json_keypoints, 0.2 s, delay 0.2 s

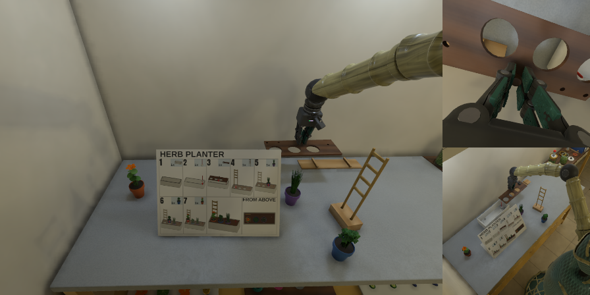R 934 -366 182, 19 0 -98, 0 100 0, 14. Base. Head -1 34. Camera 139 -3 679, 83 -1 -56, -2 -100 0
{"arm": {"points": [910.6, -365.7, 299.4, 933.6, -383.1, 181.6, 933.5, -348.9, 181.5]}, "base": [0.0, 0.0, 0.000], "head": [-0.017, 0.599]}

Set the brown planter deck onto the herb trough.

{"arm": {"points": [903.8, -266.3, 316.8, 926.3, -276.1, 198.9, 926.1, -256.1, 198.9]}, "base": [0.2, 0.0, 0.000]}
